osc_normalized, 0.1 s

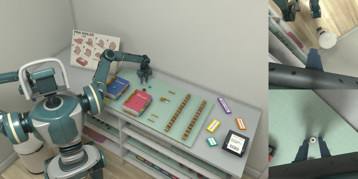R 274 -690 31, 0 0 -100, -17 -99 0, 29. L 331 100 155, 0 0 -100, 34 94 0, 0. Base. Camera -882 12 1233, 64 -34 -69, -46 -89 1

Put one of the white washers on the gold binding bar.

[0.002, 0.000, -0.010, 0.000, 0.000, 0.000, 0.48, 0.000, 0.000, 0.000, 0.000, 0.000, 0.000, 1.00, 0.000, 0.000, 0.000]
